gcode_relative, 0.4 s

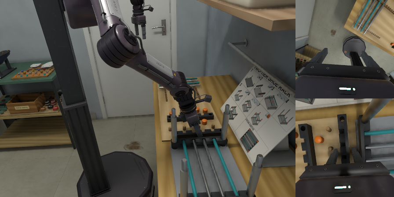R 361 -414 40, 32 -14 -94, -39 -92 0, 45. L 372 243 334, 0 0 -100, 0 -100 0, 110. Base. Camera -86 -1015 634, 30 81 -49, 92 -39 -8

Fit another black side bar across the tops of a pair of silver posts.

T1 G91 G1 X0.5 Y0.6 Z-10.2 A0.0 B0.0 C0.0 S21.5
